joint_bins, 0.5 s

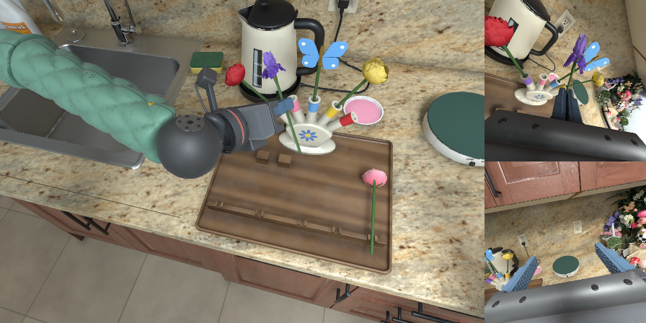R joints 28 46 39 138 -123 89 10, 537 -553 353, 100 2 -7, 3 -100 7, 110. L joints 103 30 -88 132 33 -76 -56, 663 -104 221, 85 -41 -34, -16 -80 58, 2. Torso joints 546. Camera 296 -197 631, 48 25 -84, 36 -93 -7

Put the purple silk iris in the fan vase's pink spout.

128 128 128 128 128 128 128 255 140 123 109 120 81 86 123 12 128
